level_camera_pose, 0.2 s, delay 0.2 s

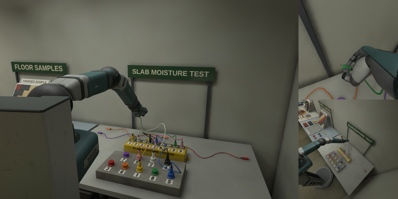R -76 462 1305, -36 74 58, 85 0 53, 3, tips 18 33 108, 18 56 110, 6 45 62. Base. Camera 597, 0 25 97, 100 0 0
R481615576464574558585500553003t500500500i500500500m500500500 B500500500

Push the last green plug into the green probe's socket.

R481605576464574558585500553000t501513493i503485490
